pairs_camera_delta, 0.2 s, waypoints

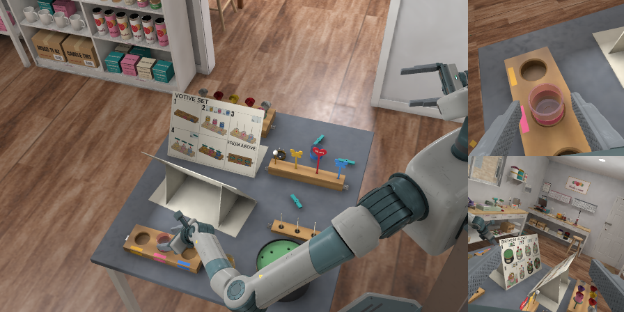R 597 -236 1663, -99 9 11, -2 -86 52, 128. L -248 308 1808, -55 20 81, 55 -65 53, 72. Base. Camera 1634, -6 -66 -75

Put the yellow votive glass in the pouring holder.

R: position x=+0 y=+0 z=+0 | L: position x=+78 y=-16 z=-33 rotation rx=+3.8 ry=+16.0 rz=+19.0 | base forward=+0 left=+1 turn_left=-0.1
